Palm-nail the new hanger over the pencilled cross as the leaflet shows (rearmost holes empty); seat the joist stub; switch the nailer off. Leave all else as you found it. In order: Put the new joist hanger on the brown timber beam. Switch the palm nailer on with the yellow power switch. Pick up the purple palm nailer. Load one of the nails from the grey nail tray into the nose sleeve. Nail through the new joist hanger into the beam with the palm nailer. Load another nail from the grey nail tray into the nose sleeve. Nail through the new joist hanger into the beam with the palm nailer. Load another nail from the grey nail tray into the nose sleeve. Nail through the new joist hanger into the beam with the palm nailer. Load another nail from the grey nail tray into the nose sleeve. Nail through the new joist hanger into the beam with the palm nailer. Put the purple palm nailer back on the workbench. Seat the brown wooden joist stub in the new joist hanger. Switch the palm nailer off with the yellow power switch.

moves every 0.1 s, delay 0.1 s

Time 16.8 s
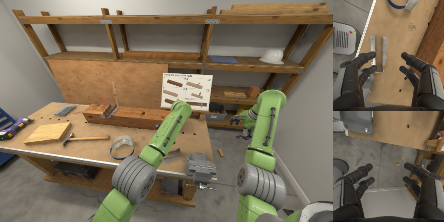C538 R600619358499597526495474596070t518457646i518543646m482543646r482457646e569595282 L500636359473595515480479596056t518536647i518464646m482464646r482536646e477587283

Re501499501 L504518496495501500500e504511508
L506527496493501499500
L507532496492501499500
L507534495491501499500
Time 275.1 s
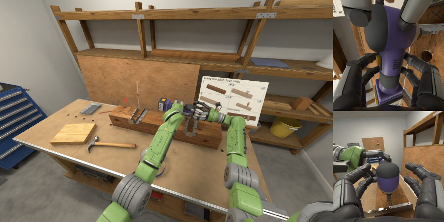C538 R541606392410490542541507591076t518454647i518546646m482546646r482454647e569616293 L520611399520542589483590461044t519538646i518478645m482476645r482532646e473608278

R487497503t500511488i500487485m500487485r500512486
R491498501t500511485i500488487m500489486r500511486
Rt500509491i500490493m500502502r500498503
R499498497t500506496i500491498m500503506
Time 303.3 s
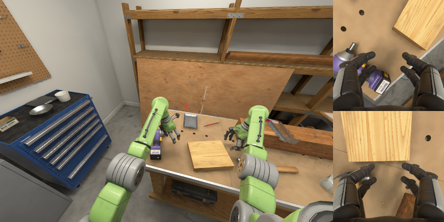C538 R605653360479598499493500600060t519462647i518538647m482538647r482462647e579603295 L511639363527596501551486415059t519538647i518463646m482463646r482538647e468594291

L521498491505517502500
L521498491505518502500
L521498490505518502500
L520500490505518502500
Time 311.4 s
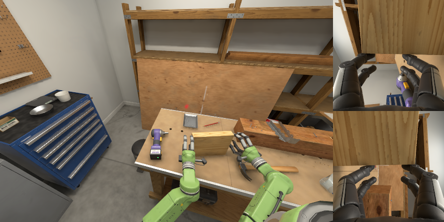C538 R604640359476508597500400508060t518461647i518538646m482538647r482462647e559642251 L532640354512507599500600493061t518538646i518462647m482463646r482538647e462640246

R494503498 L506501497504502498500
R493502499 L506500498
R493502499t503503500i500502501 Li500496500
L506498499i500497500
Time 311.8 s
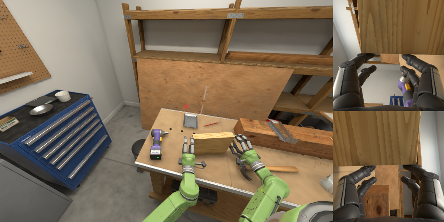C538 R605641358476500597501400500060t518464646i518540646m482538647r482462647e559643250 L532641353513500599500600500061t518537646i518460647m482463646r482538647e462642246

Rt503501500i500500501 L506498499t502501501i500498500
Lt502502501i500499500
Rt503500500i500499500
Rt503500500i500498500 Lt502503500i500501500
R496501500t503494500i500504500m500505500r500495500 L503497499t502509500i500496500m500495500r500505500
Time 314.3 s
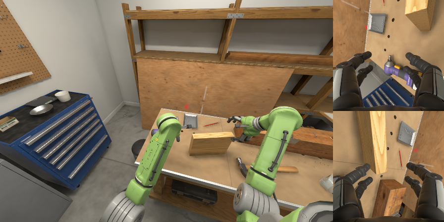C538 R592618358487585552495447585080t518452647i518548646m482548647r482452647e570613273 L512622364516578560506560420076t518546647i518454647m482454647r482546647e468614267

R445504499483502494500 L491486508481500499500
R451504499484502495500 L492486507484500499500
R461502498487501496500 L493490504488500499500
R475501498492501498500 L495493501493500500500
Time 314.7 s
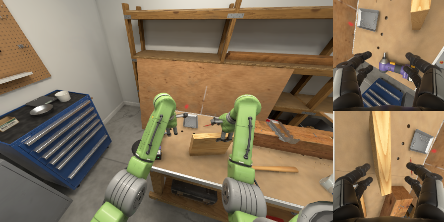C538 R574620357496594533494467594080t518452647i518548646m482548647r482452647e559606276 L509618366517589541506541409076t518546647i518454647m482454647r482546647e470601279

R489499498497500499500 L497496499497500500500
R497499498
hold
hold
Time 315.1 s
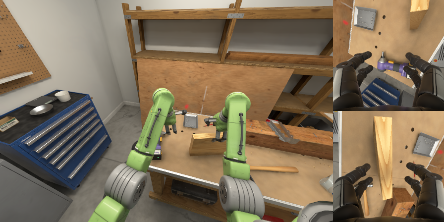C538 R567621357498597526494474596080t518452647i518548646m482548647r482452647e556603277 L508616366517592535506535406076t518546647i518454647m482454647r482546647e470596282

R499499499
hold
R499504500497500500500
R501512502491500499500
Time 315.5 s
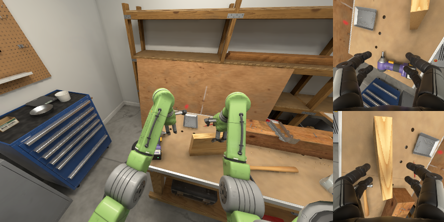C538 R567621357498597526494474596081t518452647i518548646m482548647r482452647e556603277 L508617366517592535506535406076t518546647i518454647m482454647r482546647e470596282

R502521502487499499500t500505500i500494500m500495500r500505500
R501527502486499499500t500509500
R499529501488500499500t500510500i500490501m500491500r500509500
R498527500491500499500t500510500i500489501m500488500r500512500
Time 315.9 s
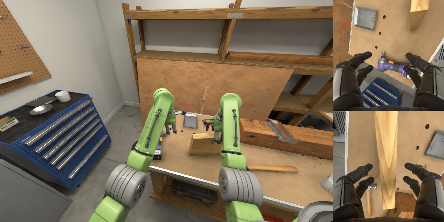C538 R568631357499600507493493599069t518459647i518543646m482544647r482456647e556600282 L508617366517592535506535406076t518546647i518454647m482454647r482546647e470596282

R498523498494500500500t500511500i500488500m500488500r500512500
R499518498t500512500i500488500m500488500r500512500
R499511498t500512500i500488500m500488500r500512500
Rt500501500i500498500m500498500r500502500
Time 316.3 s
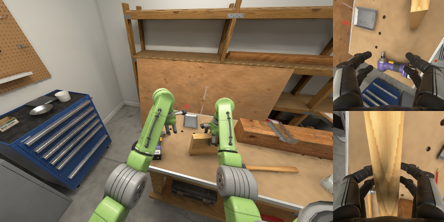C538 R568640357499600500493500600041t518473647i518529647m482530647r482470647e556602285 L508617366517592535506535406076t518546647i518454647m482454647r482546647e470596282

Rt500507498i500490497m500490497r500510497
Rt500516494i500477491m500477491r500523491
Rt500526489i500465483m500465483r500536483
Rt500527488i500464482m500464482r500537482
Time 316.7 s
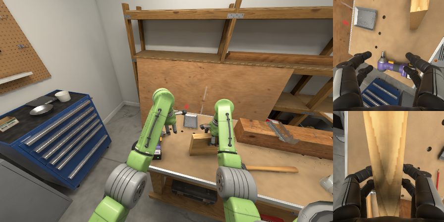C538 R568641357499600500493500600032t518476646i518524645m482523645r482476645e556603285 L508617366517592535506535406076t518546647i518454647m482454647r482546647e470596282

hold
hold
hold
R499498499
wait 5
R499497499
hold
hold
R499491499
R499482499502500500500
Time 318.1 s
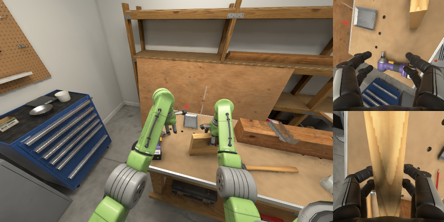C538 R568641357499600500493500600031t518477646i518523645m482523645r482477645e556603285 L508617366517592535506535406076t518546647i518454647m482454647r482546647e470596282

R499472498508500500500
R500464496514500500500
R500463495518501501500
R500466496519501502500
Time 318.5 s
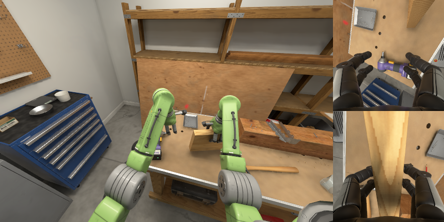C538 R568632357499599510493490599031t518477646i518523645m482523645r482477645e556601280 L508617366517592535506534406076t518546647i518454647m482454647r482546647e470596281

R503473499518504502500
R507477503516508503500
R512483506514511504500
R514487508512513505500
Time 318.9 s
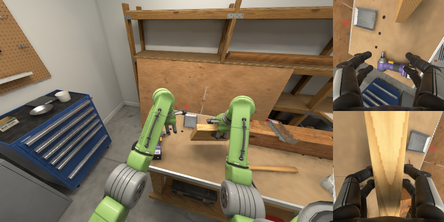C538 R570620359497592538502462592031t518477646i518523645m482523645r482477645e557607275 L508617366517592535506535406076t518546647i518454647m482454647r482546647e470596282

R514489508511515506500
R514489507512515506500
R514489507512515505500
R514489507512515505500
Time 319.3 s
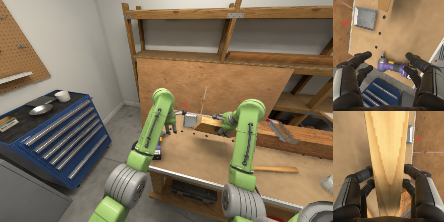C538 R576617363498586551522450584031t518477646i518523645m482523645r482477645e559611273 L508617366517592535506535406076t518546647i518454647m482454647r482546647e470596282

R514488508512515506500
R515489508512514507500
R515489508512513508500
R514489508513512509500
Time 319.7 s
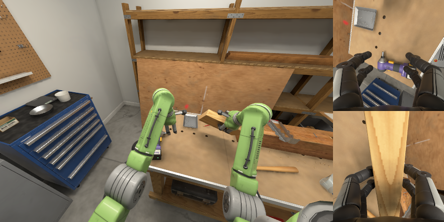C538 R584613368504575566546441566031t518477646i518523645m482523645r482477645e560614272 L508617366517592535506535406076t518546647i518454647m482454647r482546647e470596282

R514489508513512509500
R514489508513512509500
R514489508513512509500
R514489508513512509500
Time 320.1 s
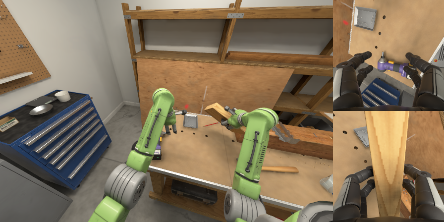C538 R591609373507564577565439545031t518477646i518523645m482523645r482477645e561617270 L508617366517592535506535406076t518546647i518454647m482454647r482546647e470596282

R514489508514511510500
R514489508514510510500
R514489508514509511500
R514490508514508511500
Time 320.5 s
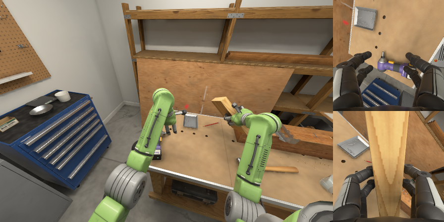C538 R598605378511551586579444523031t518477646i518523645m482523645r482477645e563620269 L508617366517592535506535406076t518546647i518454647m482454647r482546647e470596282

R514490508514508511500
R514489508514508511500
R514489509515508512500
R513489509515507512500
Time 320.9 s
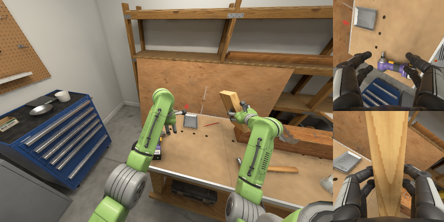C538 R605602382514536592589455504031t518477646i518523645m482523645r482477645e564623269 L508617366517592535506535406076t518546647i518454647m482454647r482546647e470596282

R513490509515506513500
R514489508515505513500
R514488508515504512500
R514489509515503512500
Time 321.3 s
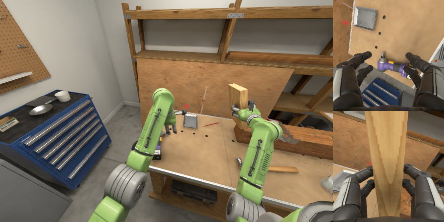C538 R611599387516520597596474489031t518477646i518523645m482523645r482477645e565625269 L508617366517592535506535406076t518546647i518454647m482454647r482546647e470596282

R514489509515504513500
R513490509515504513500
R510491507513503510500
R507492504510502507500
